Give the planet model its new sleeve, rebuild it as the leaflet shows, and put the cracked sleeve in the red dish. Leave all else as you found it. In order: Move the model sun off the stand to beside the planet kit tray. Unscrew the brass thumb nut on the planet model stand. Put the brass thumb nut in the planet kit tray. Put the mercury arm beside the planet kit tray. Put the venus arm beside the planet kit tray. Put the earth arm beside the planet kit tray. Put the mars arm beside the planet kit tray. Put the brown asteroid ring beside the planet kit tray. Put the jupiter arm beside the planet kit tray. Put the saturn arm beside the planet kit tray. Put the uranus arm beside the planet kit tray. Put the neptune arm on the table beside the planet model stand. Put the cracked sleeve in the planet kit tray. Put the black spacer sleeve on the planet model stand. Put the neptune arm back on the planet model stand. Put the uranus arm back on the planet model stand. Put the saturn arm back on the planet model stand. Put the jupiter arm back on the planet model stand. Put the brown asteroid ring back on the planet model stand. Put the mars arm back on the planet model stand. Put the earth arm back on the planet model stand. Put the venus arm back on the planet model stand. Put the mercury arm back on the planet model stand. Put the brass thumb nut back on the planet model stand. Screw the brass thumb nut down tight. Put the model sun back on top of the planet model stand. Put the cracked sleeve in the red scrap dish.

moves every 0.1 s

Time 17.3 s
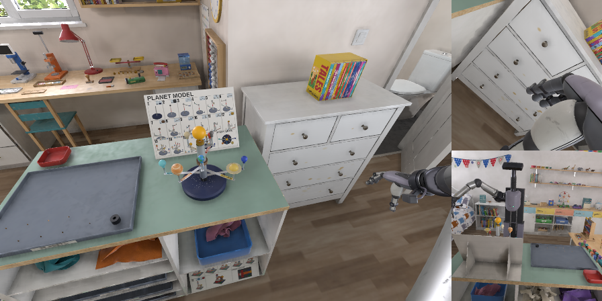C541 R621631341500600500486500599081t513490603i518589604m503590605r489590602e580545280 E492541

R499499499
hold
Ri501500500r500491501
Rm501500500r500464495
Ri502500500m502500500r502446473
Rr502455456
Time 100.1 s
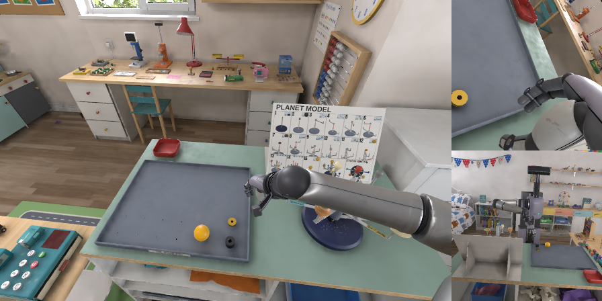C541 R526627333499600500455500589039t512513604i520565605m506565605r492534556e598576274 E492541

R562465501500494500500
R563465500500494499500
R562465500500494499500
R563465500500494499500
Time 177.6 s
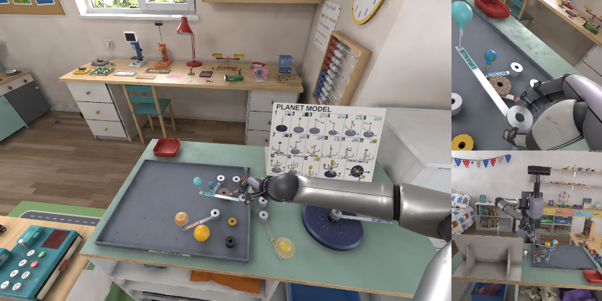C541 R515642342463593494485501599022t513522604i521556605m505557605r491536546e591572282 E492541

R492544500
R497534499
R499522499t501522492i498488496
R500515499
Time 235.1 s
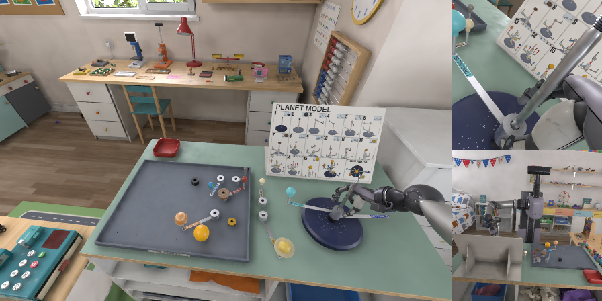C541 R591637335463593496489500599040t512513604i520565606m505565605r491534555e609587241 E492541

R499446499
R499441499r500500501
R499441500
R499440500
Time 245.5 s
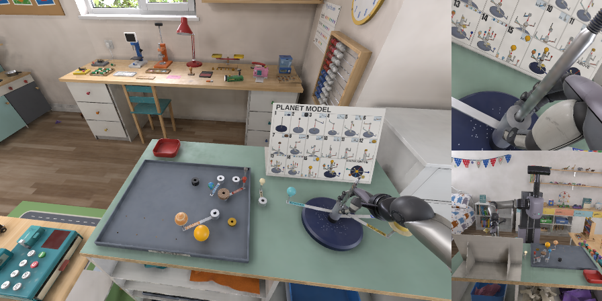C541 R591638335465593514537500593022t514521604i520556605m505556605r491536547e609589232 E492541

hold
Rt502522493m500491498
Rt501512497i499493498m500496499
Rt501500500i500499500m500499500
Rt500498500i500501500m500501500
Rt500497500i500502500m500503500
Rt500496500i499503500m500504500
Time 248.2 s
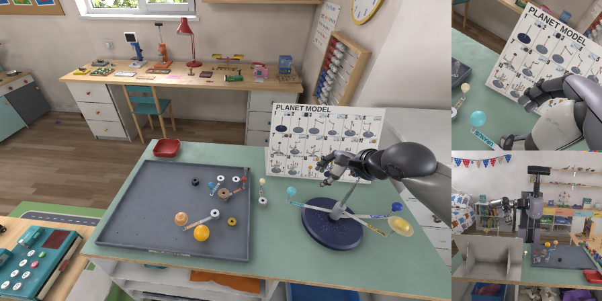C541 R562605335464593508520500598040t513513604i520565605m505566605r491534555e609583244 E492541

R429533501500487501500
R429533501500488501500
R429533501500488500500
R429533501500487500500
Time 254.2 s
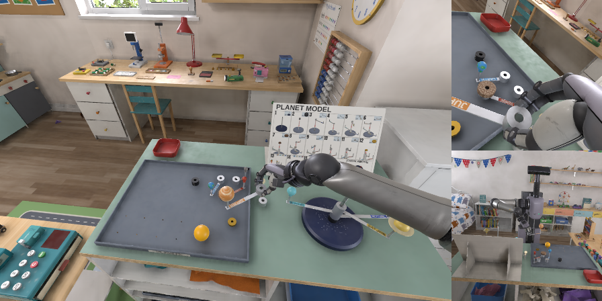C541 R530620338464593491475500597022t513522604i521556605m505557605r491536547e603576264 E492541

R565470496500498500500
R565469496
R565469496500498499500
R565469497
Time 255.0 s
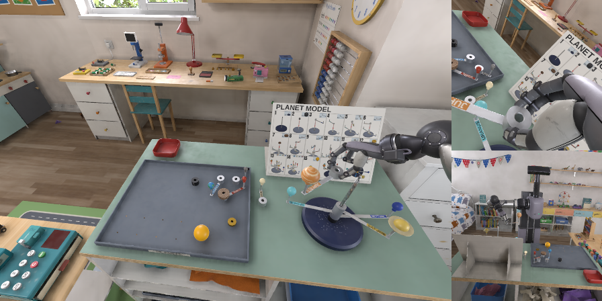C541 R577598336464592489471500596022t513522604i521556605m505557605r491536547e609581248 E492541

R548483497500499499500
R532491498500499499500
R516497499
hold
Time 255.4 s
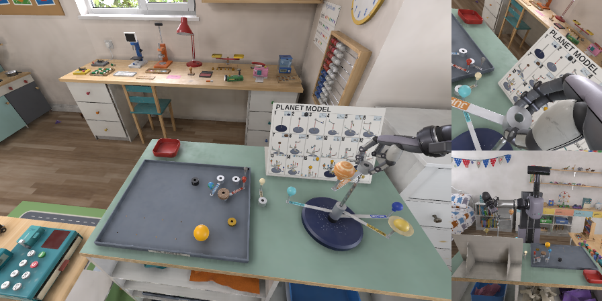C541 R591594335464593489470500595022t513522604i521556605m505557605r491536547e608580249 E492541

R500499500
hold
hold
hold
R499508499
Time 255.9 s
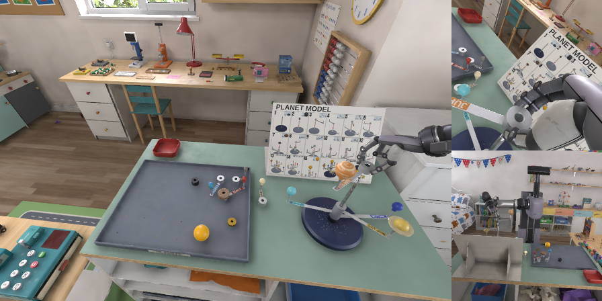C541 R591594335464593489470500595022t513522604i521556605m505557605r491536547e608580249 E492541

R499517499
R499523499
R499524500i498489496
R499525500
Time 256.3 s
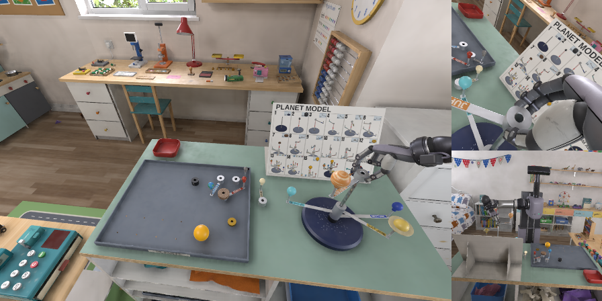C541 R591602335464593489470500595022t513522604i521556605m505557605r491536547e609582247 E492541

R499528500
R499533499
R499539499
R499544499
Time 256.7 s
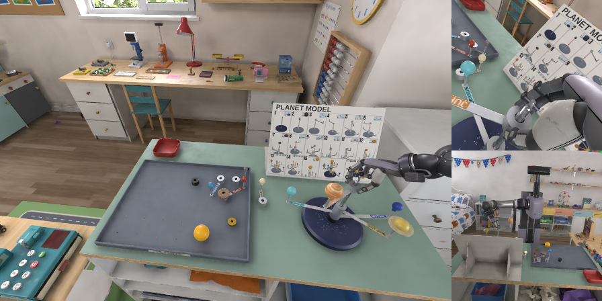C541 R591615335464593489470500595022t513522604i520556605m505557605r491536547e609584245 E492541

R499544500
R499541500
R499536499
R499527499
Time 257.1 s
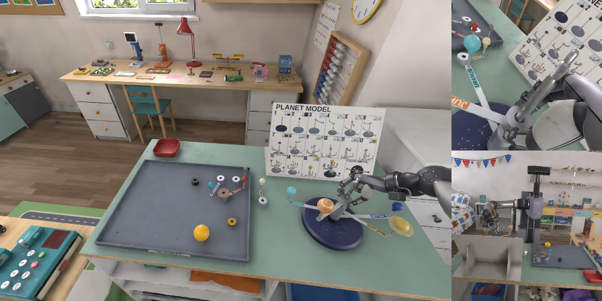C541 R591630335464593489470500595022t513522604i520556605m505557605r491536547e609585244 E492541

R499519499
R499510500
hold
hold
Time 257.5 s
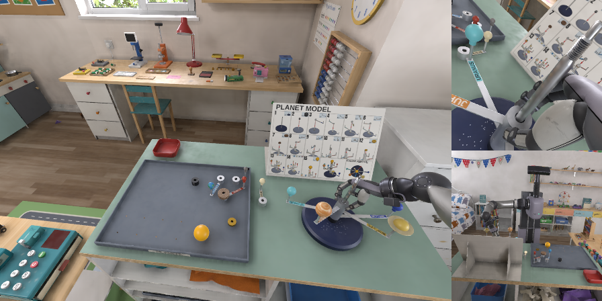C541 R591633335464593489470500595022t513522604i520556605m505557605r491536547e609585245 E492541

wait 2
Rt501511497i499495499m500495498
Rt499500500i500499500m500499500
R499499500t500498500i500501500m500501500
Rt500497500i500503500m500503500
Rt500497500i500504500m500504500
Rt500492500i500509500m500508500r500499502
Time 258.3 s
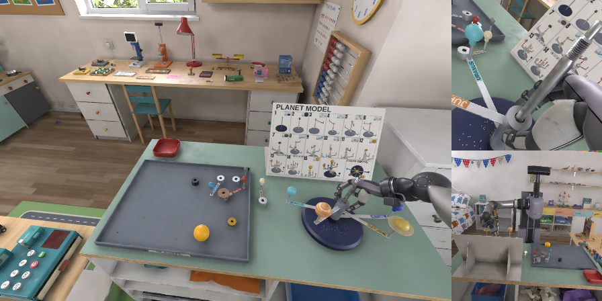C541 R591633335464593489470500595029t513518605i521559605m505560605r491536547e609585245 E492541

Rt500487500i500514500m500513500r500499504
Rr500498505
Ri499507500r500499505
Rr500499504
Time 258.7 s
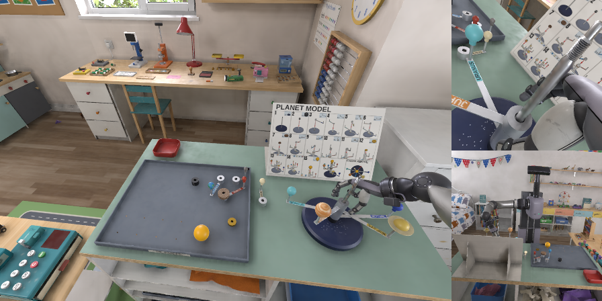C541 R591633335464593489470500595053t513506605i521572605m505572605r491534552e609585245 E492541

Rt500499500r500500503
hold
R499492499
R499479499
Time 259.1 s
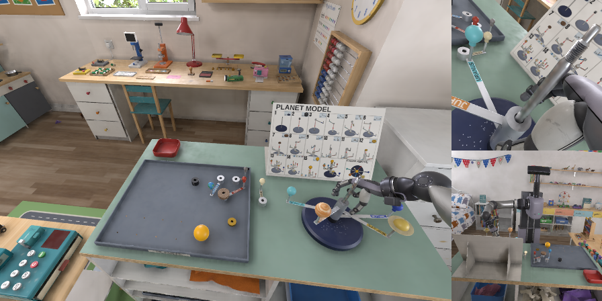C541 R591632335464593489470500595055t513505605i520573605m505573605r491534555e609585245 E492541

R499463500
R499452500
R499446500
R499443500
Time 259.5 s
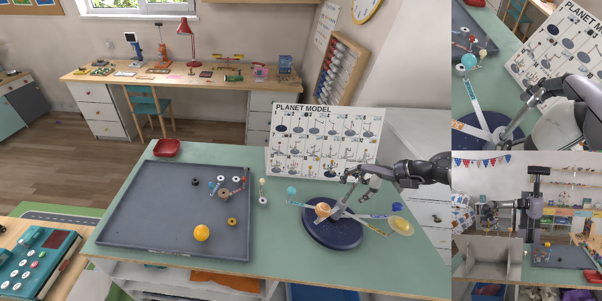C541 R591615335464593489470500595055t513505605i520573605m505573605r491534555e609585245 E492541

R498442500
R498442500
R487454502500503500500
R468474506500508500500
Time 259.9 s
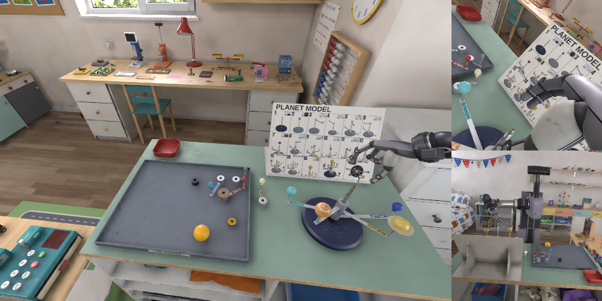C541 R589596335464593490472500596055t513505605i520573605m505573605r491534555e609581248 E492541

R450498509499512500500
R440516511500515500500
R437527512500516500500
R435531513500517500500
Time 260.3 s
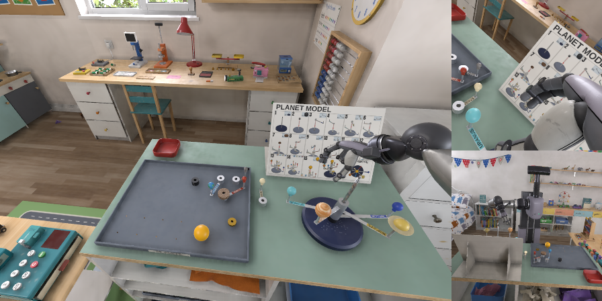C541 R568602340463593496490501600055t513505605i520573605m505573605r491534555e609581249 E492541

R435531513500517501500
R434531512501517501500
R435531512501517501500
R434531512501517500500
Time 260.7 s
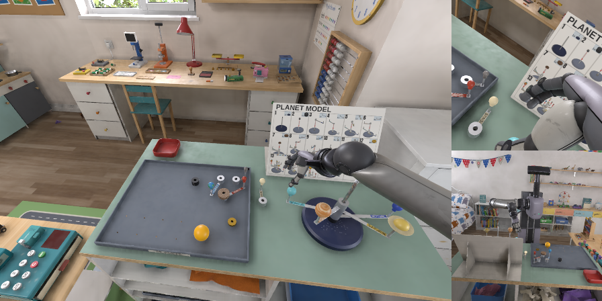C541 R545614345463593504511500599055t513505605i520573605m505573605r491534555e606577258 E492541

R435531512500517500500
R435532512500517501500e466487557
R435531513501517501500e458492559
R435531513501517501500e449496559
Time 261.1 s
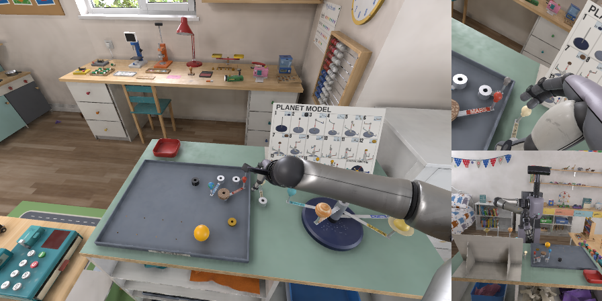C541 R522625349465593511532500595055t513505605i520573605m505573605r491534555e595571278 E492541

R435530513501517500500e440500557
R436530512500517500500e435506551
R444530510501514501500e440512540
R459531506501510501500e453517527
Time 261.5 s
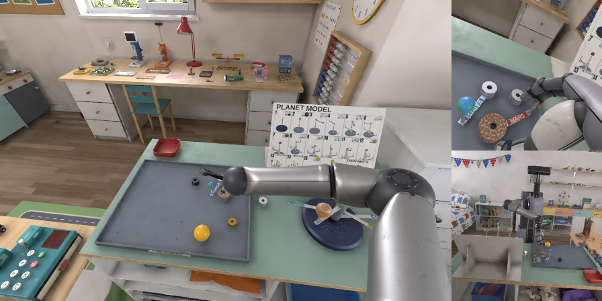C541 R501636354467593518549500587055t513505605i520573605m505573605r491534555e573573296 E492541

R477526503501506500500
R490515500
hold
hold
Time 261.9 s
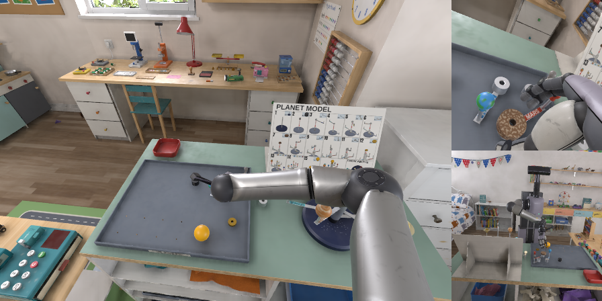C541 R497642354468593520552500585055t513505605i520573605m505573605r491534555e565576300 E492541

hold
R503508505
R506517510
R507523511
R506523509
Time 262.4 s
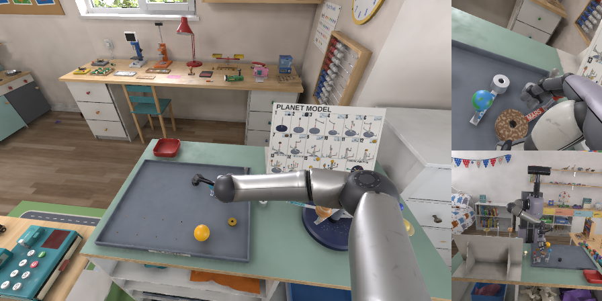C541 R499647357468593519552500585055t513505605i520573605m505573605r491534555e565579300 E492541

R503522505
R501519502
R500512500
hold
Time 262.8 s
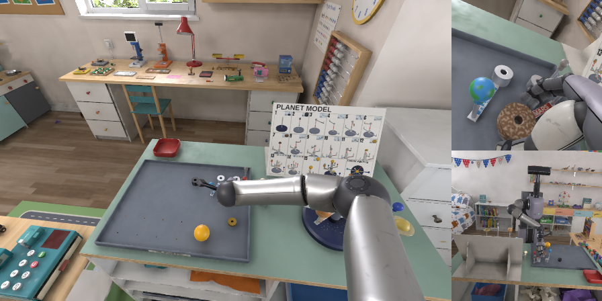C541 R500654359468593520552500585055t513505605i520573605m505573605r491534555e564582301 E492541

hold
hold
Rt500504500i500495500m500496500
Rt500505500i500494500m500495500
Rm500495500
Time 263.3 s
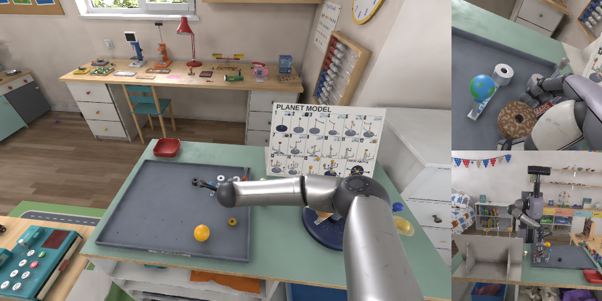C541 R500654359468593520552500585049t513508605i520569605m505570605r491534555e563582301 E492541

Rt500504500i500495500m500495500
Rt500504500i500495500m500495500
Rt500504500i500495500m500495500
Rt500504500i500495500m500495500
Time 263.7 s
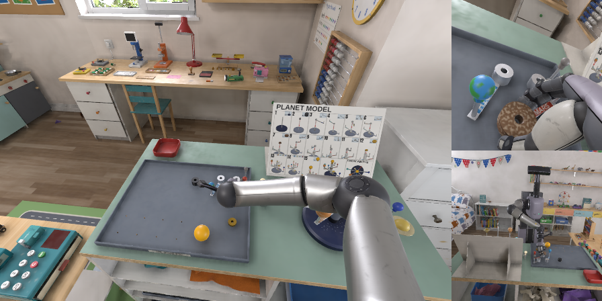C541 R500654359468593520552500585040t513511605i520564605m505564605r491534555e563582301 E492541

Rt500501500i500500501m500499500
Rt500508499i500497500m500497499
Rt501516497i499494499m500494498r500500497
R499497499t501521496i499490498m500491498
R499484499m500491497
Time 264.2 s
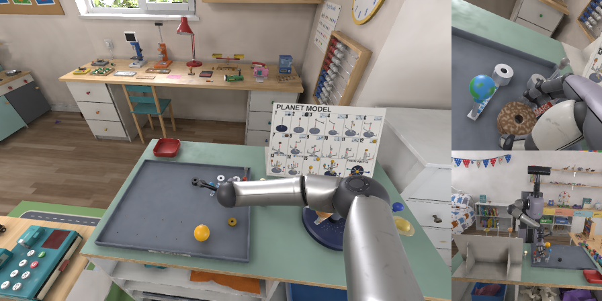C541 R500654359468593520552500585037t513513604i520563606m505563605r491534553e563582301 E492541

R501469499t501521496i499488497m500489497r500500498
R509453497500498500500r500500498e520478491
R520446494500495500500r500500498e533474483
R537447489500491500500i499489498r500500498e550477471
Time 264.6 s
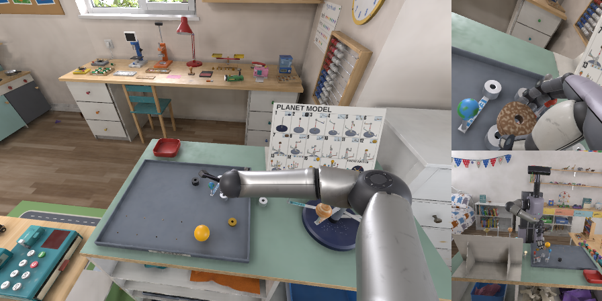C541 R503640358468593519550500586037t512513604i520562605m505562605r491534551e570575298 E492541

R552454485500487500500e560483459
R562460483500485500500t502522495r500501498e563491449
R565463482500484500500e561500441
R565464482499483500500
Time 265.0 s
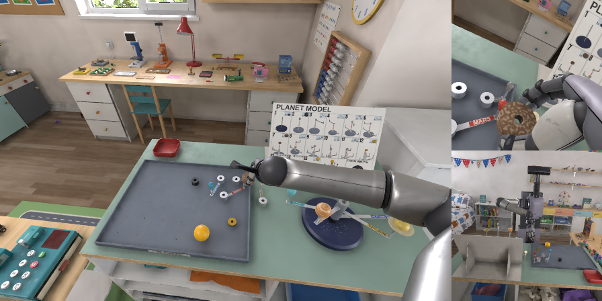C541 R523625353465593513535500594037t512513604i520562605m505562605r491535549e591571281 E492541

R564464482499483500500t503522495r500501499
R564465483500483500500
R565465483500484500500
R566465483500484500500
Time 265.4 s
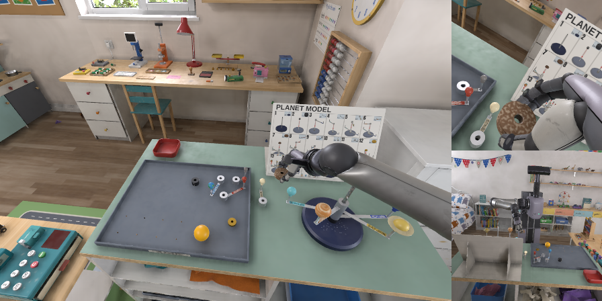C541 R547613346463593506515500599036t513513604i520562605m505562605r491536548e605576260 E492541

R565464483500483499500
R565465483500483499500
R565464483500483499500
R564465483500483500500
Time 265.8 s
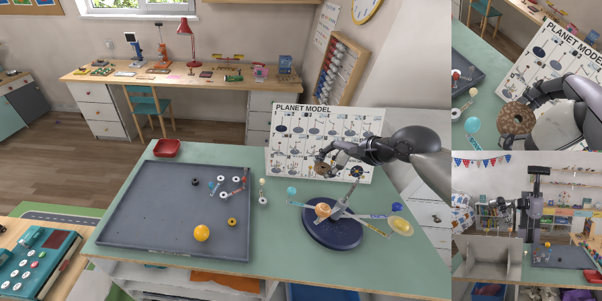C541 R571600340462593498495500600036t514513604i520562605m505562605r491536548e609581249 E492541

R561469483499484500500
R548486487499487499500
R532503491499491499500
R516510496
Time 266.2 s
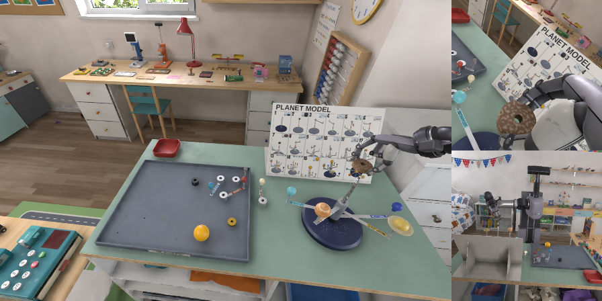C541 R589594335463592492478500598036t514513604i520562605m505562605r491536548e609582248 E492541

hold
R501501500500500499500
hold
hold
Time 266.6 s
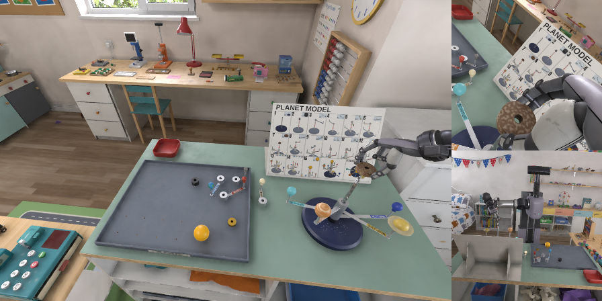C541 R591596335463593491477500597036t514513604i520562605m505562605r491536548e609582247 E492541

R499508500
R499518500
R499525500
R499527500
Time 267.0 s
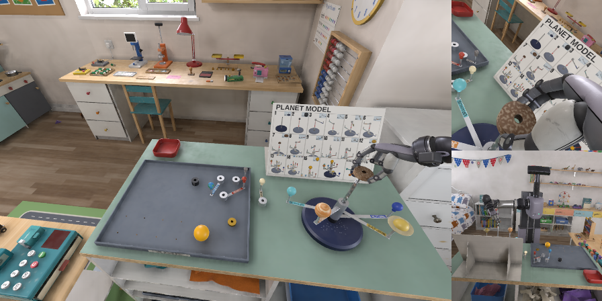C541 R591601335464593491477500597036t514513604i520562605m505562605r491536548e609583246 E492541

R499529500
R499532500
R499538500
R499543499t501521495i498488497r500501499
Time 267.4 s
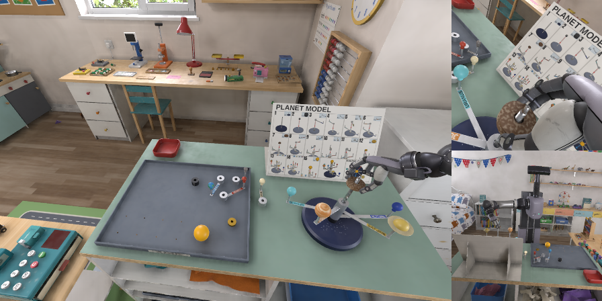C541 R591612335464593491477500597036t514513604i520563606m505563605r491536548e609585244 E492541

R499544499
R499541499
R499531499
R500522499
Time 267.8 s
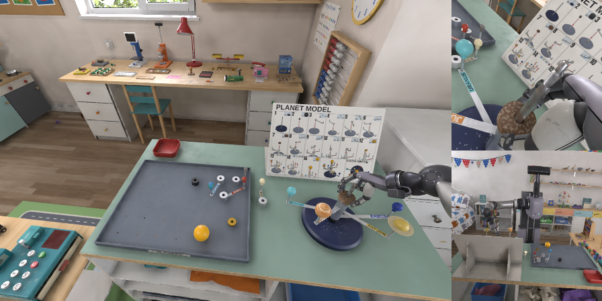C541 R591627335464593491477500597036t514513604i520563605m505563605r491537547e609587242 E492541

R500511499
hold
hold
hold
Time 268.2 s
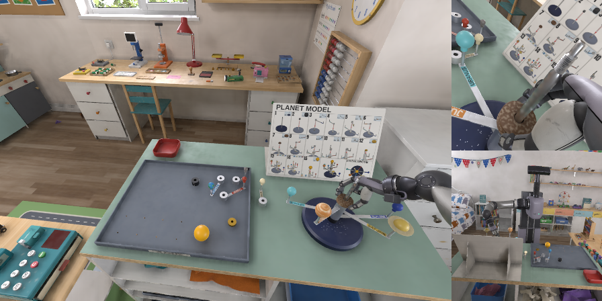C541 R591630335464593491477500597036t514514604i520563605m505563605r491537547e609587243 E492541

Rt500510499i499494499m500495499
R499499499t499500500i500499500m500499500
Rt500498500i500501500m500501500
Rt500497500i500503500m500503500
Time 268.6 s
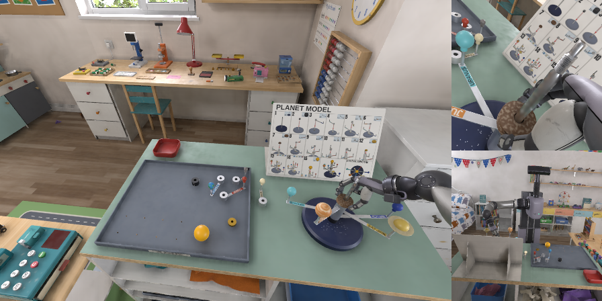C541 R591630335464593491477500597039t514512604i520564605m505564605r491537547e609587242 E492541

Rt500497500i500504500m500504500
Rt500493500i500508500m500508500r500499502
Rt499494500m500507500r500499504
Rt499496500r500499504
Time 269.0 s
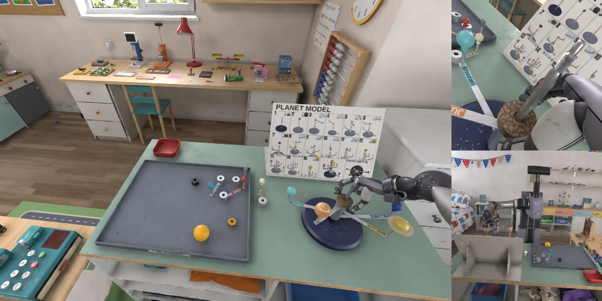C541 R591630335464593491477500597052t513507605i520571606m505571605r491536548e609587243 E492541

Rr500499505
Rr500499504
R499491500r500499504
R499477500t500501500
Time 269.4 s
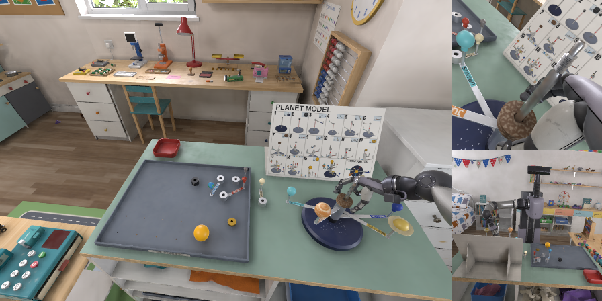C541 R591629335464593491477500597055t513505604i520573605m505573605r491535554e609587242 E492541

R499460500
R499448500
R499441500
R499439500
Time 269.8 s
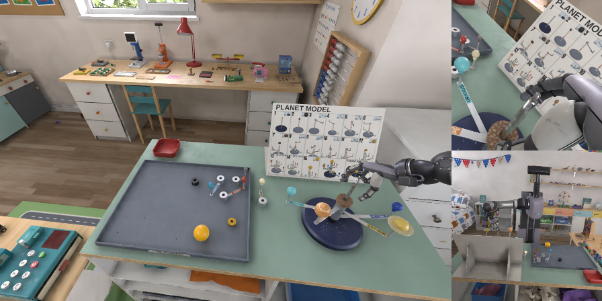C541 R591613335464593491477500597055t513506604i520573605m505573605r491534555e609586244 E492541

R493443501
R481452504500502500500
R465473507500504500500
R448500510500506500500
